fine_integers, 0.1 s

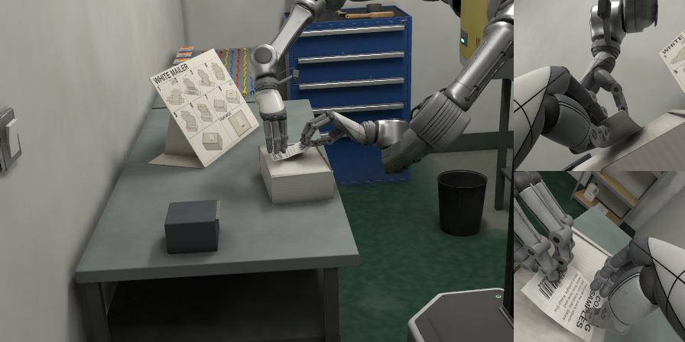R 683 130 988, -1 2 -100, -3 100 2, 24, tips 15 31 134, 24 71 136, 6 71 136, -11 71 132. L 609 125 991, 88 4 -47, -47 -2 -88, 0, tips 18 -44 133, 24 -56 135, 7 -58 135, -11 -56 130. Base. Camera 831 1873 1580, -5 -93 -35, -100 7 -6
68335,12970,98817,528,-31337,-252,2392,1526,3064,13437,2441,7066,13565,641,7086,13571,-1120,7122,13159,60878,12481,99143,-15950,15155,-9079,0,1756,-4418,13340,2446,-5644,13511,681,-5791,13483,-1095,-5585,13046,0,0,0

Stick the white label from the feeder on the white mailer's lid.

68315,12978,96792,509,-31380,-283,2371,1509,3083,13475,2439,7080,13568,639,7098,13576,-1123,7121,13162,60886,12489,99197,-15940,15143,-9100,0,1256,-5219,13039,2371,-5246,13374,652,-5576,13375,-1094,-5589,13044,1,-4,5
